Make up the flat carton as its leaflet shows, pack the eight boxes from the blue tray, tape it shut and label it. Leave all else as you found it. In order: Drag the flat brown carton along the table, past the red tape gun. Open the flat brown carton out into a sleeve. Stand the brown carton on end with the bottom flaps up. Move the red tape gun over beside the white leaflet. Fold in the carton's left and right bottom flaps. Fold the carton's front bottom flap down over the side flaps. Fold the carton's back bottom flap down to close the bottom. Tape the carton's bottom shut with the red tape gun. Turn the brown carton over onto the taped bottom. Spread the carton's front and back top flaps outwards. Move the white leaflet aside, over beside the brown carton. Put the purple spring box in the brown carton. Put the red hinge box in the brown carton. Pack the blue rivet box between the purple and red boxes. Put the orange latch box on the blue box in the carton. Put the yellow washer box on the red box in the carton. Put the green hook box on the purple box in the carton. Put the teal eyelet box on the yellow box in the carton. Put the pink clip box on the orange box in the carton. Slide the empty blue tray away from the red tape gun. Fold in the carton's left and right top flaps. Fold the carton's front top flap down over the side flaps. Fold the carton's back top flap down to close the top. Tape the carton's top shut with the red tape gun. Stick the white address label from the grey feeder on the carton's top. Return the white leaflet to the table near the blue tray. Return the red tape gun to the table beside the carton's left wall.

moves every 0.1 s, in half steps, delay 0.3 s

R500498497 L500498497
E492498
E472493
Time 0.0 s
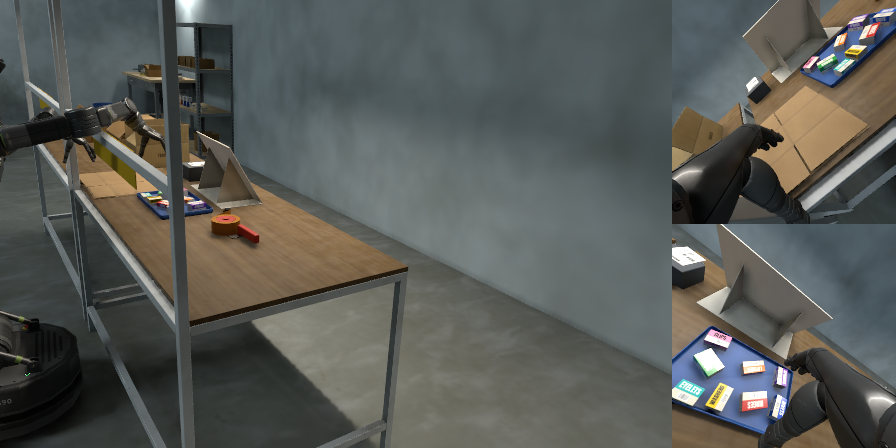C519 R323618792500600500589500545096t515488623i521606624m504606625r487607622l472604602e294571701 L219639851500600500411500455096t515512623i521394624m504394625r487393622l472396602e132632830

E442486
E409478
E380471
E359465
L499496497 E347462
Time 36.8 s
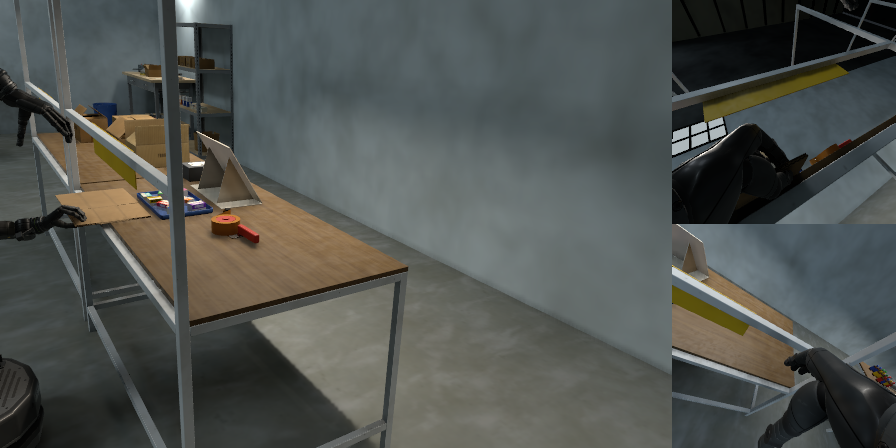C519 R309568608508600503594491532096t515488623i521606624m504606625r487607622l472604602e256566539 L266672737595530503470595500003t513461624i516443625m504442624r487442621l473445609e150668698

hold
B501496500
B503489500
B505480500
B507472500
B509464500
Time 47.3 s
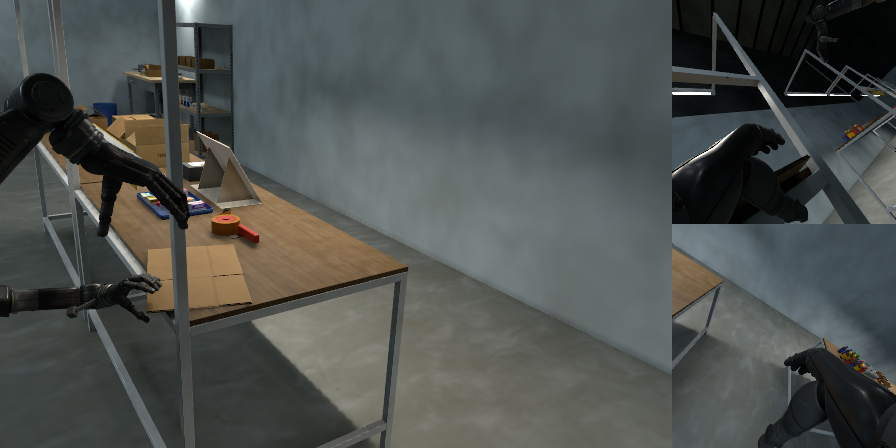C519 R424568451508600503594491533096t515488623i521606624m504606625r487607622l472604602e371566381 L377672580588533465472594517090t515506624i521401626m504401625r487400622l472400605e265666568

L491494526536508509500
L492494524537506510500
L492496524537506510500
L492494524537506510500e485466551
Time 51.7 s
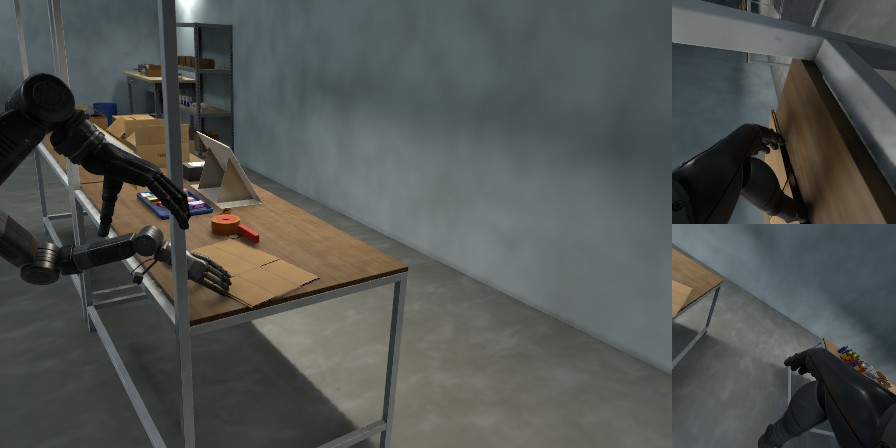C519 R424568451508600503594491533096t515488623i521606624m504606625r487607622l472604602e371566381 L417670606546571554422503562090t515506624i521401626m504401625r487400622l472400605e302652596

hold
L497496500
hold
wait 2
B499500500
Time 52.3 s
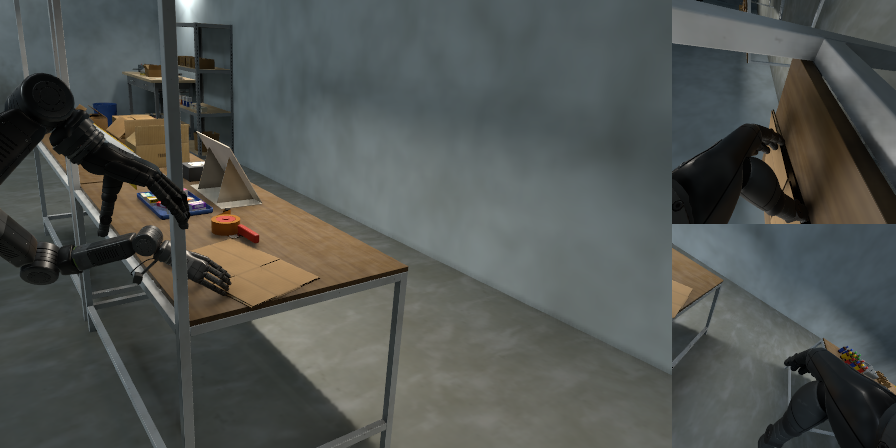C519 R424568451508600503594491533096t515488623i521606624m504606625r487607622l472604602e371566381 L416670606546571554422503563090t515506624i521401626m504401625r487400622l472400605e302652596

B493499500
L497498500 B482496500
B469493500
B458491500
B448490500
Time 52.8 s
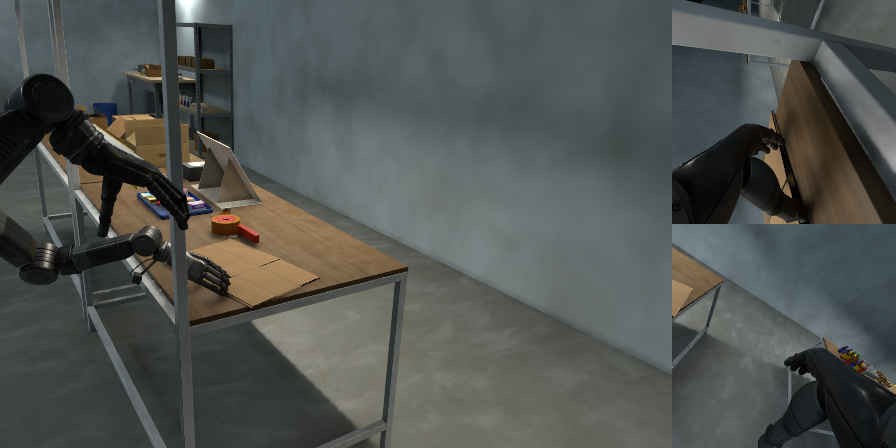C519 R423569451508600503594492533096t515488623i521606624m504606625r487607622l472604602e370566381 L415670606546571553422503563090t515506624i521401626m504401625r487400622l472400605e301652595

B441488500
B438488500
B439488500
B441488500
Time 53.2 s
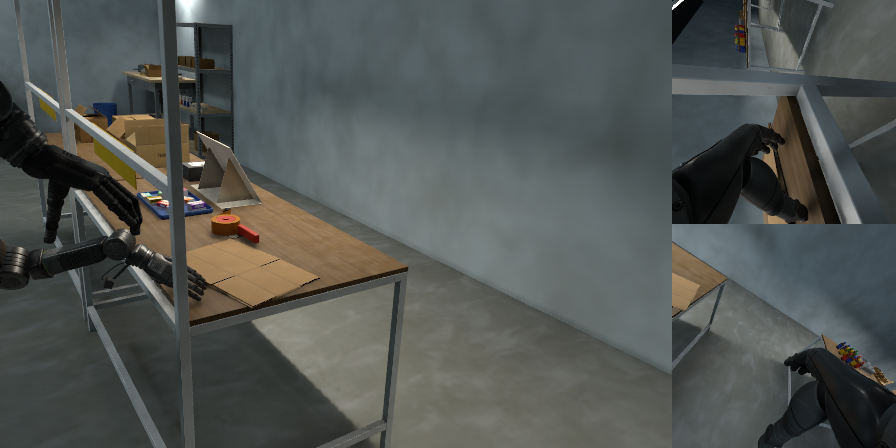C519 R405568440508600503594491533096t515488623i521606624m504606625r487607622l472604602e355566372 L397670596546571554422503563090t515506624i521400626m504401625r487400622l472400605e285652587

B446488500
B455490500
B464493500
B476496500
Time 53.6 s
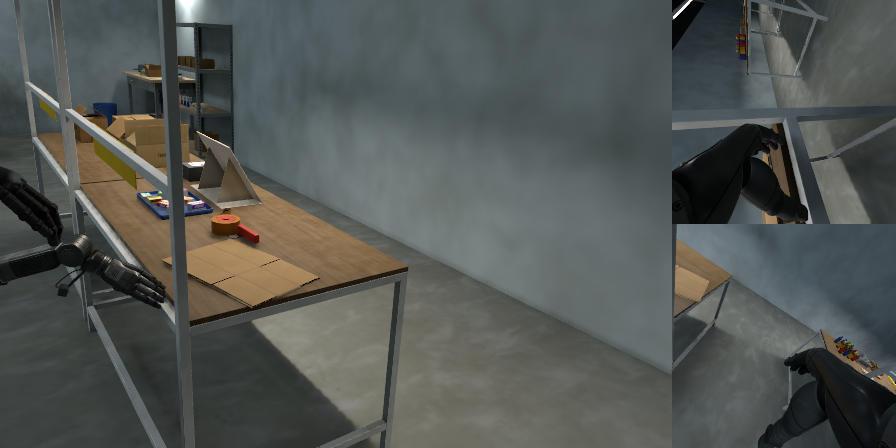C519 R382568427508600503594491533096t515488623i521606624m504606625r487607622l472604602e332566358 L374670582546571554422503563090t515506624i521400626m504401625r487400622l472400605e263652573

B489498500
B499497500
B502493502
B502486503
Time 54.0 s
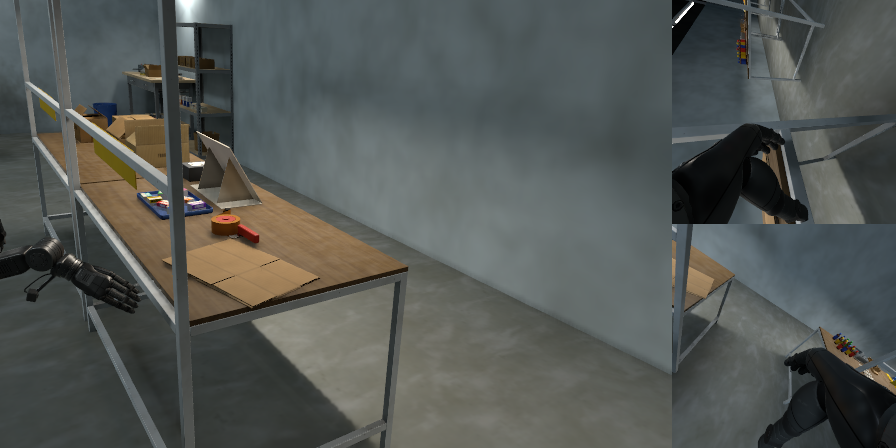C519 R369568419509600504594490533096t515488623i521606624m504606625r487607622l472604602e318566350 L362669574546571554422503563090t515506624i521400626m504401625r487400622l472400605e249652564

B502480505
B503474506
B504467507
B505462508
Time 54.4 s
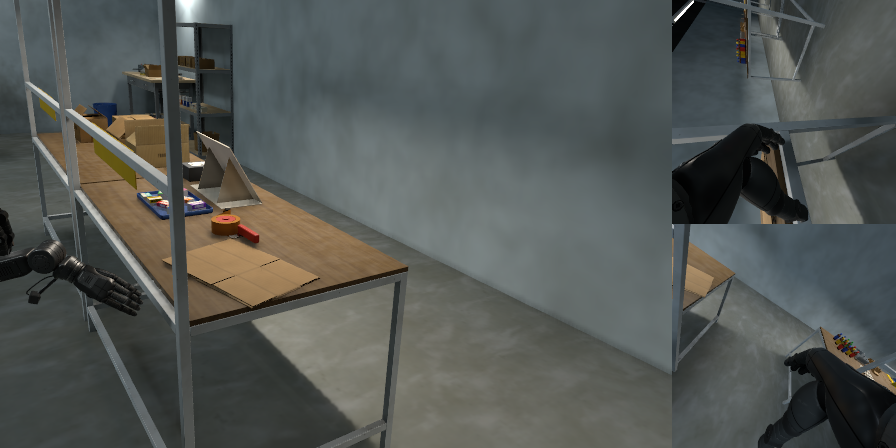C519 R373568418508600503594491533096t515488623i521606624m504606625r487607622l472604602e320566347 L364670573546571553422503562090t515506624i521400626m504401625r487400622l472400605e249652561

B506457510
B506453511
B506448512
B507444513
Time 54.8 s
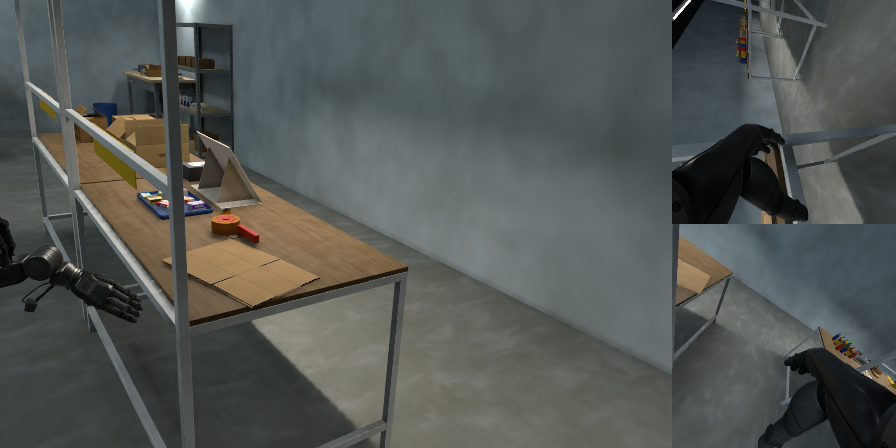C519 R380568407508600503593491535096t515488623i521606624m504606625r487607622l472604602e328566337 L368670562544571555420503560090t515506624i521400626m504401625r487400622l472400605e253652550

B508441514
B509437514
B509435515
B509433515
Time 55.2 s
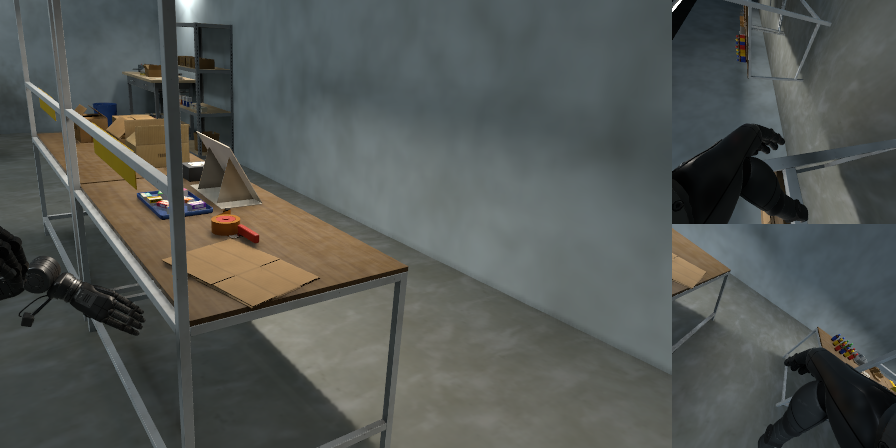C519 R392568392508600504592491539096t515488623i521606624m504606625r487607622l472604602e342566321 L374670546542571556418503557090t515506624i521400626m504401625r487400622l472400605e260652530

B509433515
B509431516
B509432516
B509432516
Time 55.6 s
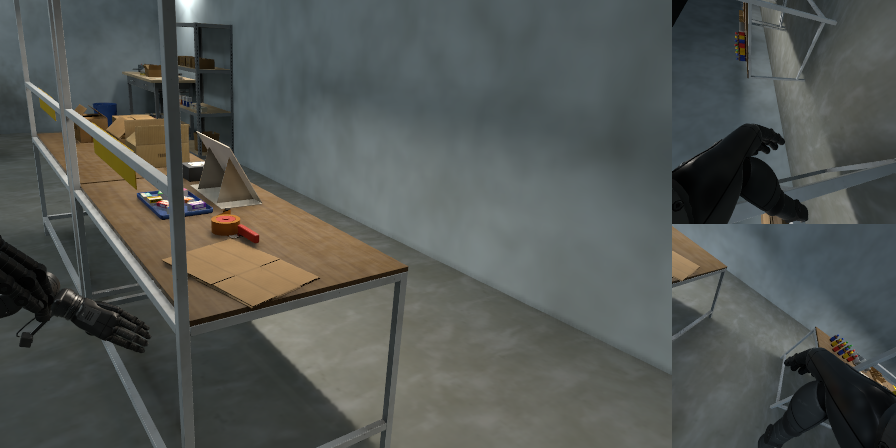C519 R408568373508600504590491543096t515488623i521606624m504606625r487607622l472604602e361566300 L383670527540571558416503554090t515506624i521400626m504401625r487400622l472400605e269652506

B509434515
B509434515
B509437514
B508440514
